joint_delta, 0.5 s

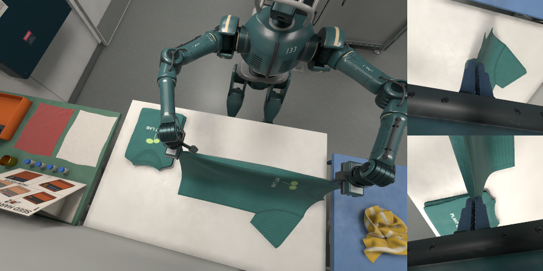R joints 111 35 -113 57 -70 90 -71, 592 -311 1077, 1 0 -100, 100 0 1, 4. L joints 110 37 -111 59 108 -91 -71, 585 321 1077, 0 -1 -100, 100 0 0, 4. Torso joints 416. Base. Camera 789 -108 1886, -33 -14 -93, -23 97 -6

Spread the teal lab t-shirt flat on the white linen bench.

R463422510341504518427499 L465424514347499483431499 B469500500
